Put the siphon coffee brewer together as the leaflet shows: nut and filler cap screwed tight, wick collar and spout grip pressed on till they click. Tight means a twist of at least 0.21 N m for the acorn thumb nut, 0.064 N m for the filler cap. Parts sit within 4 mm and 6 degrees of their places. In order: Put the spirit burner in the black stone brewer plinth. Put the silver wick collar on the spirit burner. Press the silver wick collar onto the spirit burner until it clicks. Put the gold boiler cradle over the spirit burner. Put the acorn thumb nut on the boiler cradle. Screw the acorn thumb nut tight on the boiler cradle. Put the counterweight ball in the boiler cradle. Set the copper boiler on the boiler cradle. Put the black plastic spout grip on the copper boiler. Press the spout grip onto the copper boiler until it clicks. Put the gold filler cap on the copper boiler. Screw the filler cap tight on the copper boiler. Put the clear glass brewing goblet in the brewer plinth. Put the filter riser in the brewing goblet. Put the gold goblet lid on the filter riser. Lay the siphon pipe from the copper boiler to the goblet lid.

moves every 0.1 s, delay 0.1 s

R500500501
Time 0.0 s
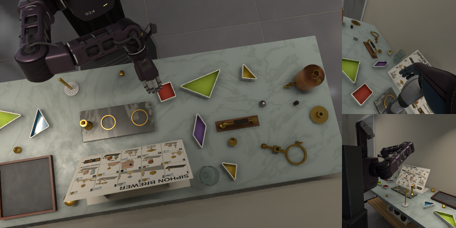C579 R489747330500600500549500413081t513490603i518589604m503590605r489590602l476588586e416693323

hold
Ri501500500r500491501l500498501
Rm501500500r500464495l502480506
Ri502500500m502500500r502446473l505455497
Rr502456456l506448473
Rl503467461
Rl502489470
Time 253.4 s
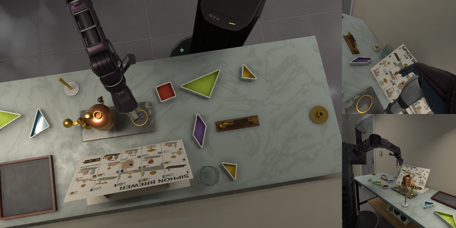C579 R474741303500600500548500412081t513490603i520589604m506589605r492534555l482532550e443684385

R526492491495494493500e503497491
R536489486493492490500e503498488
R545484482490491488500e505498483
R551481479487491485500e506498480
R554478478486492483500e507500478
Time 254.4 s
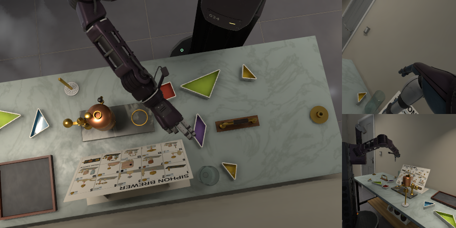C579 R517724283542585468551449430081t513490603i520589604m506589605r492534555l482532550e450681365

R534502476498515495500e518508469
R529513481503516500500e519510470
R525524489508516504500e519511472
R522533498512514508500e519511474
R520537507516511512500e521511475
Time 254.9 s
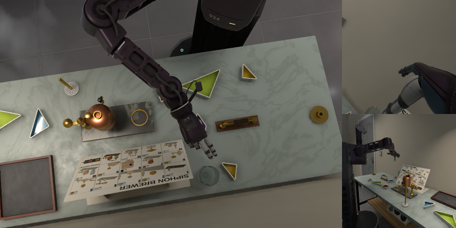C579 R533728271538583458529446421081t513490603i520589604m506589605r492534555l482532550e460685349

R518538516518507515500e520510478
R517536522519503515500e519509481
R515532526518500514500e518507484
R512527526517498513500e515507487
R509520523514498511500e512506490
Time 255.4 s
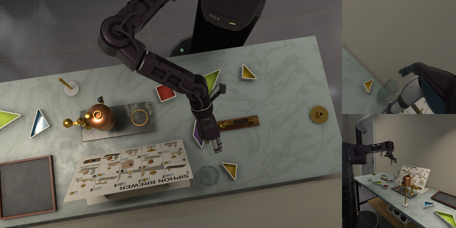C579 R540747280512598483528481406081t513490603i520589604m506589605r492534555l482532550e470690338

R507514519511498508500e509504493
R505508513507498504500e506501496
Re501501499
hold
R501499500500500501500
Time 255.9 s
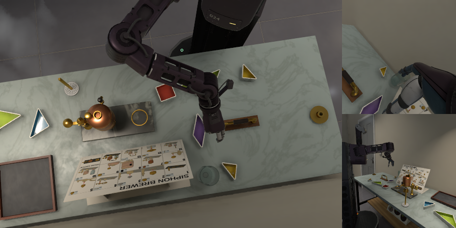C579 R543754289501600500533500406081t513490603i520589604m506589605r492534555l482532550e474692335

hold
hold
R501496494500502500500
R500491485500504500500
R500485472500507500500
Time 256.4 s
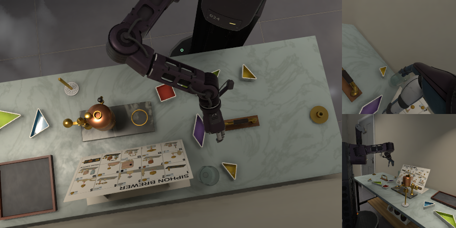C579 R542753288500600500532500405081t513490603i520589604m506589605r492534555l482532550e474691335

R499482461499509500500
R499483453499511500500
R499487449499512500500e528499486
R499497449500513500500e533505484
R499508450499513501500e535513484
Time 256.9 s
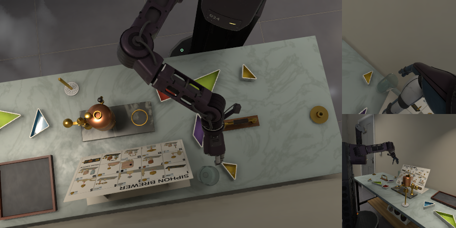C579 R541746267500600500516500401081t513490603i520589604m506589605r492534555l482532550e484690330

R499524458499511501500
R499535467499508501500e528535488
R499542478499505500500e519544492
R500543488498503500500e511545498
R500536495e507537499
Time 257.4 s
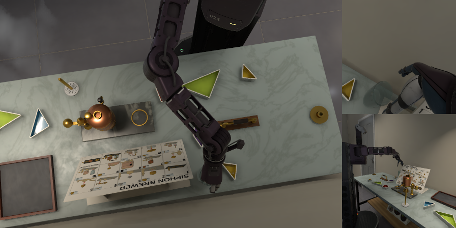C579 R540758247500600501499501400081t513490603i520589604m506589605r492534555l482532550e499703323

R501527499499501501500e506528501
R501516501e503519502
Re500508502
hold
hold
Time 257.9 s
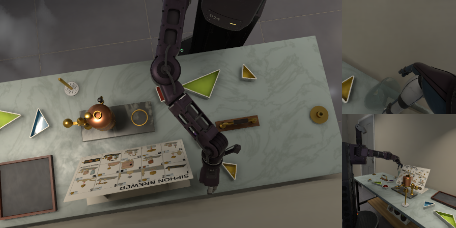C579 R540770246499600500497500400081t513490603i520589604m506589605r492534555l482532550e501716324

R500506501
R499512501500500499500e500513502
R500518501
R500519501
R501516501
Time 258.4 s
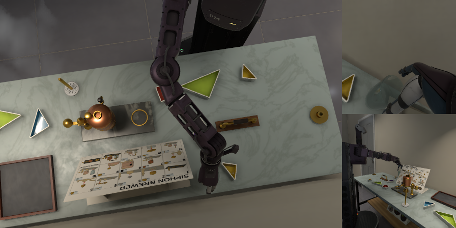C579 R540775246500600500497500400081t513490603i520589604m506589605r492534555l482532550e502720324

R502511501
R501506501
R501502501
hold
Rt500509501i500495501m500494500
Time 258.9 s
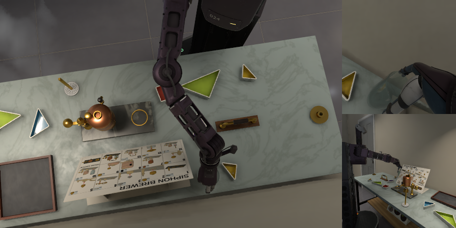C579 R540780246500600500497500400081t513490603i520589604m506589605r492534555l482532550e503723325

Ri500488501m500488500
Rt500508501i500488501m500488500
Ri500501500m500501500
Rt500511502i500504500m500502500r500500498l500501499
Rt500518502i499499501m500498500l501500498
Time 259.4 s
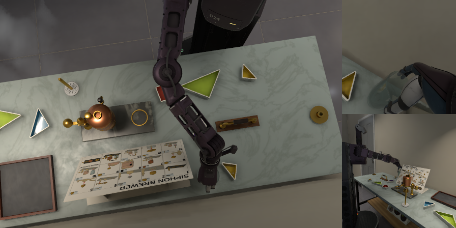C579 R540780246500600500497500400072t513497604i520583606m506581605r492534555l482532550e503723325

Ri499491502m500494500r500500497
R500497500t501517500i499488502m500493500l501500498
R500494500t501518500i499488502r500500498l500500498
R500486501m500496500r500500498l500500498
R501479501t502520501i499491501r500500498l500500498
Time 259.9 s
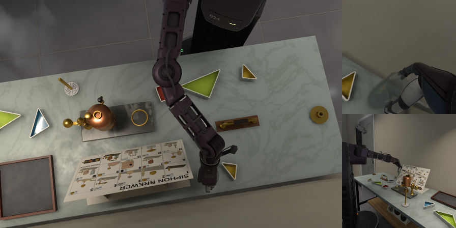C579 R540779246500600500497500400070t512498604i520583606m505578606r492534552l483533547e503723325

R501477501
R501478501i499493501r500500498l500501498
R501484501
hold
Rr500501498l500501499
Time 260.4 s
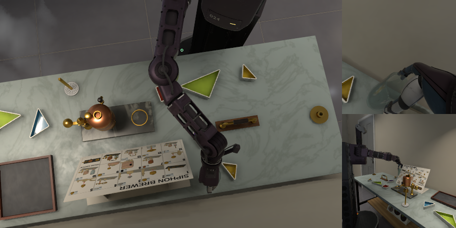C579 R540770246500600500497500400070t512498605i520583606m505578606r492533549l482534544e501718324

hold
R501497501
R501489501
R500478501t502520501r499501499l500501499
R500464501
R501454501e496474499
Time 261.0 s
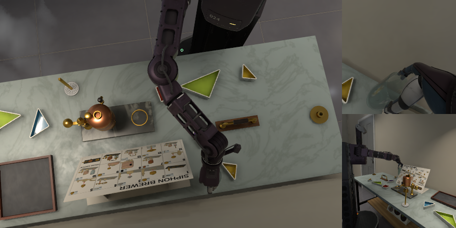C579 R540766246500600500497500400070t512498605i520583606m505578606r492535547l482535543e500716324

R501446501e498467498
R501443501e500465500
R501444501e503463501
R501443501e506461502
R501442501e509459504
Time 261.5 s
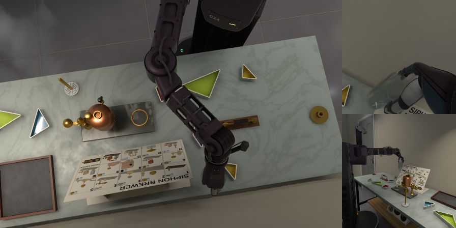C579 R540739246500600500497500400070t513498605i520583606m505578606r491535547l482535543e499700324

R501444501e512464505
R501449501e514468505
R500456502e512473506
R494465507e500477507
R486474514e484479511
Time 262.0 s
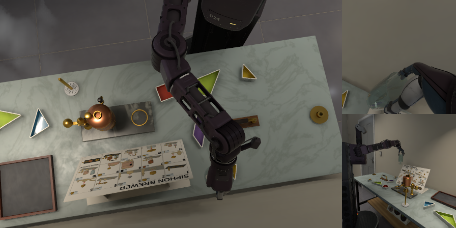C579 R540713246500600500497500400070t513498605i520583606m505578606r491535547l482535543e505682326

R474484523e464481516
R464492531e451480523
R459500536e446485528
R459506538e447494529
R460511537e450502529
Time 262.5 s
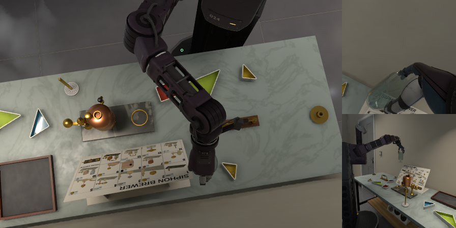C579 R526706258500600499497499400069t513498605i520583606m505578606r491535547l482535543e486672336

R460514536e452505532
R461518535e456510532
R462520535e460512533
R463524534e463515534
R464526532e467517534
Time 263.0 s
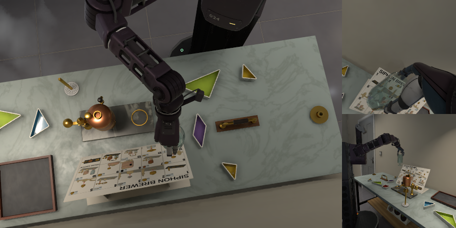C579 R504714276500600499497499400069t513498605i520583606m505578606r491535547l482535543e462675352

R466529531e470521534
R468532530e472526534
R470535528
R472537526
R475541523
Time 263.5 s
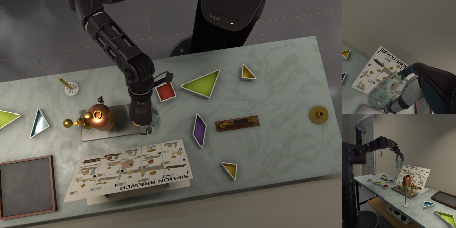C579 R486731292501600500497500400069t513499605i520583606m505578606r491535547l482535543e446687370

R478545521
R482548518
R486548514e494520516
R491546510e497518508
R495541506e499517502
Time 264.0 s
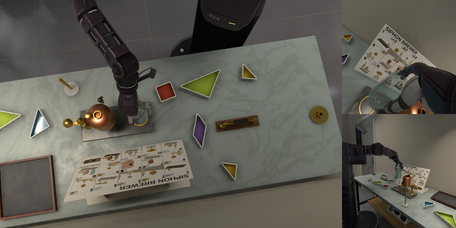C579 R474755302500600500497500400069t513499605i520583606m505578606r491535547l482535543e440700382

R499532503e499514499
R500522501
R501510501
hold
hold
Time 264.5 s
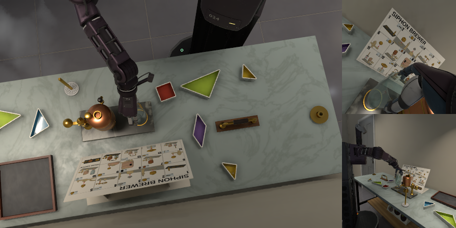C579 R473770304500600500497500400069t513499605i520583606m505578606r491535547l482535543e440706382

hold
hold
R501499501
R501501502
R501504502
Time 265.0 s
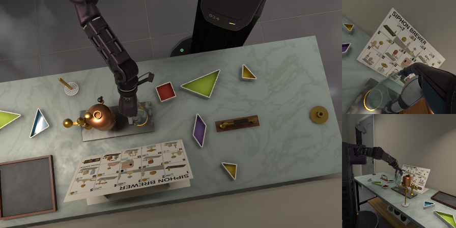C579 R473770304500600500497500400069t513499605i520583606m505578606r491535547l482535543e440706382

R502507501
R502506500
R502504500
R501502500
hold
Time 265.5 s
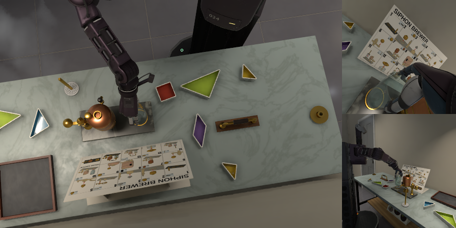C579 R473774304500600500497500400069t513499605i520583606m505578606r491535547l482535543e440708382

hold
Rt500514501i500495501m500497500r500501500
Rt500505500i500498500m500499500
Rt500499500i500501500m500501500r500499500
Rt500497500i500501500m500504500r500499500
Rt500496500m500506500
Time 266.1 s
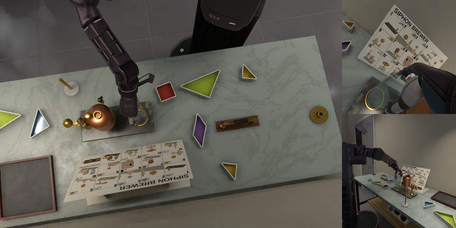C579 R473774304500600500497500400072t513497604i520583606m505579606r491535547l482535543e440708382

R501500501t500493499i500504499m500510500r500500503l500499503
Rt500493498i499505498r500499503
Rt500496499i499505498r500499506l501498505
Rt500499500l500500503
hold
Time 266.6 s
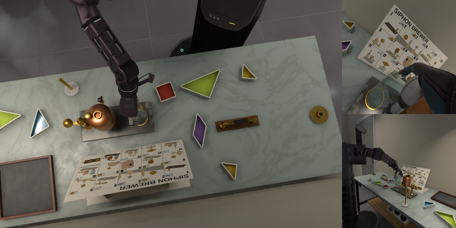C579 R473774304500600500497500400081t513489603i519587605m506589606r492534552l482534547e440708382

Ri500504498r500500502l500500501
Rr500500502l500500501
Ri501505498
Rl500500501
Ri501503499r500500501
Ri500501500l501499501
hold
Ri500499500
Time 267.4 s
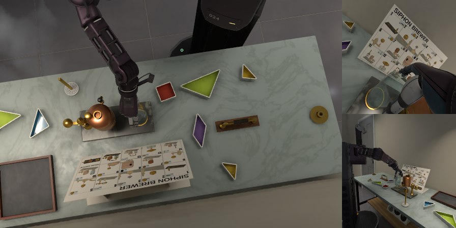C579 R473774304500600500497500400081t513489603i520590604m506589606r492534556l482533550e440708382

hold
R502498500
R502490500
R501480500t500505501i500493501m500494499
R499471500t500512501i500484501m500488499
R494466501t500512501i500485501m500489500
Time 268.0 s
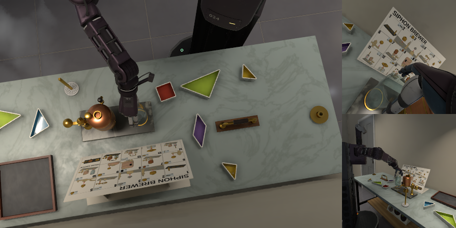C579 R473770304500600500497500400081t513490603i520587604m506588605r492534556l482533550e440706383

R482465501500498500500t500513500i500487500m500487500
R469469502500496500500t500512500i500487500m500488500
R457475504500495500500t500512500i500488500m500488500e498490522
R451481506501494500500t500513500i500489500m500488500
R449486509501493500500t500511500i500495500m500490500
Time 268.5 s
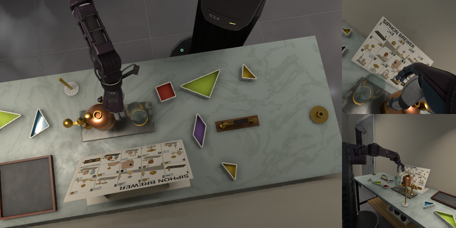C579 R460754305501600500502500400044t513510605i520564605m505568605r492534556l482533550e439700391

R449490512501493501500t500505500i500497500m500495500
R449494516500493501500t500503500m500497500
R450497519501493501500i500498500
R451501523501493501500t500508498i499495499m500496499r500500498l500500499
R454504525501493501500t500504499i500498499m500498499r500500499l500499500
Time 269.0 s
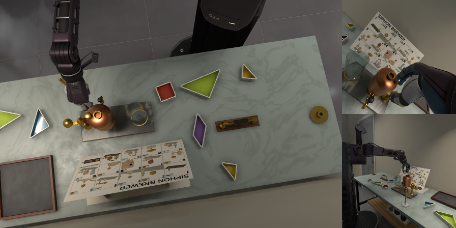C579 R433750312501600501514501401026t513520605i520558605m505559605r492534556l482533550e438701399

R455508528500493501500t499500500i500501500m500500501r500501500l500500501
R457512530500493501500t500497501m500501501r500500501l500500501
R460517532501494501500e500504500
R464522531501494501500e500506498
R473528526501495501500e500508494
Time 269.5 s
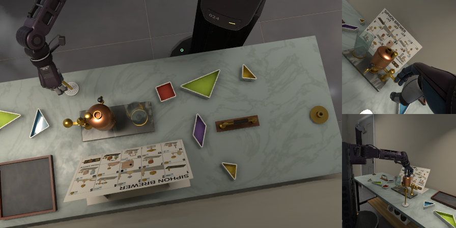C579 R409755327500600502526502403023t513522604i520557605m505558605r492534556l482533550e438704402

R481531520
R489527512500498501500
R496519505
R500510502
hold
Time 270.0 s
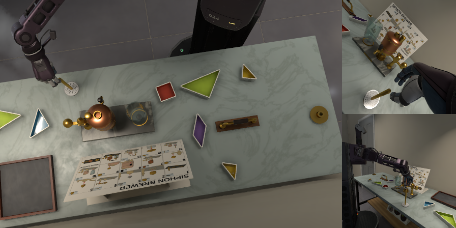C579 R400769336499600502531502405024t513521604i520557605m505558605r492534556l482533550e438709399

R502500500
hold
hold
hold
R502505500501500500500
R502511500
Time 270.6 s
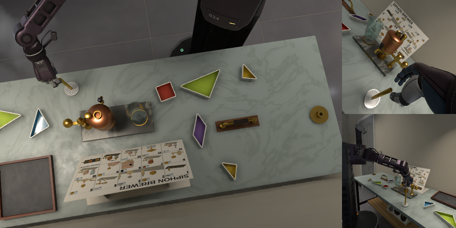C579 R400770336499600502531503405024t513521604i520557605m505558605r492534556l482533550e438709399

R502515500
R501514500
R501512500500500500500
R502509500
hold
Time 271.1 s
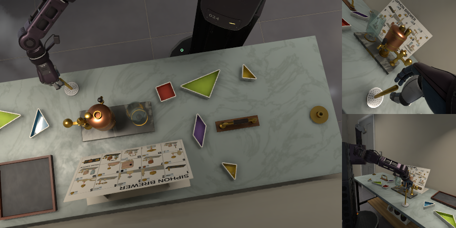C579 R400777336499600503531503405024t513521604i520557605m505558605r492534556l482533550e439712396

hold
R501499501
Rt500505500i500496500m500494500
hold
Rt500505500i500496500m500494500
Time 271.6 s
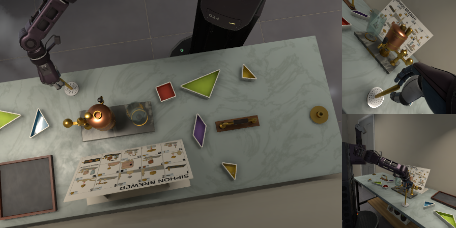C579 R400778336499600503531503405019t513523605i520556605m505555606r492534556l482533550e439713396

Rt500505500i500496500m500494500
Rt500504500i500496500m500494500
Rt500504500i500496500m500494500
Rt500501500i500495500m500498499
Rt499500500i500495500
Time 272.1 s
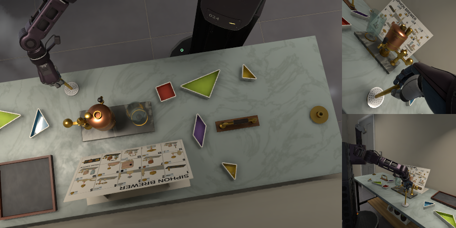C579 R400778336499600503531503405008t513528605i520550605m506547606r492534556l482533550e439713396

Ri500495500m500500499
Rt500505498i500499499m500497499
Rt501510497i499499499m499495499r500500498l500500499
Rt501510497i499499499m499495498l501500498
R502497500i499497499r500500497
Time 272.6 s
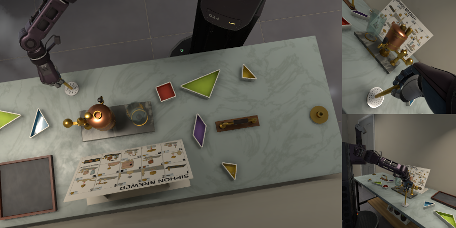C579 R400778336499600503531503405006t513529604i520548605m505547606r492534555l482533550e439713396

R502494500l501500498
R501489500i499496498r500500498l500500498
R502483500r500500498l500500498
R502479500r500500498l500500498
R502477500t501509497i499495498m500496498r500500498
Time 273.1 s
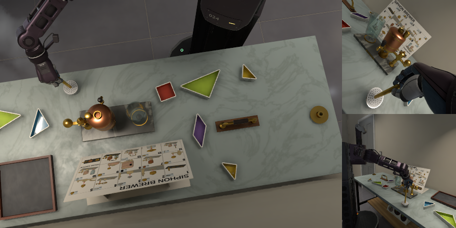C579 R400773336499600503531503405005t513530604i520548605m505546605r492533551l482533546e438711398

R502482500t501510497m500495498r500500498l500501498
R501490500r500500498
Rt500510497i499494498r500501498l500501498
hold
hold
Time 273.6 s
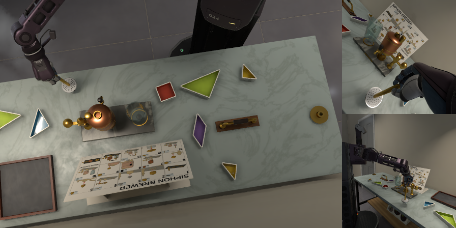C579 R400767336499600503531503405004t513530604i520548605m505546605r492534548l482534544e438709399

R502489500
R503478500r499501499l500501499
R504465498
R505455497
R508449493500499500500e501481498
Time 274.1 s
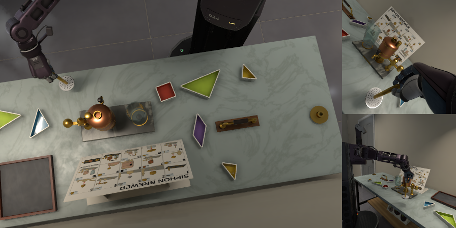C579 R400757336499600503531503405004t513530604i521548605m505546605r491535547l482535543e438706401

R512448489
R517448484500498500500
R520452482
R525456478501498500500
R530460475501498500500
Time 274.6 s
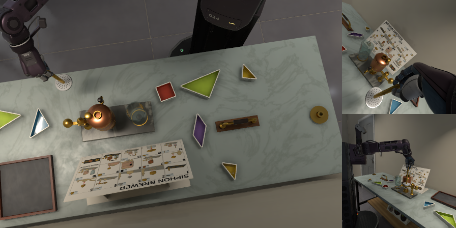C579 R407731328499600503533503406004t513530604i521548605m505546605r491535547l482535543e439698399

R536466473500497500500
R541473473499497499500e503484490
R546480473500497499500e504484491
R547487475500497500500e503488490
R550494477500496500500e502495490
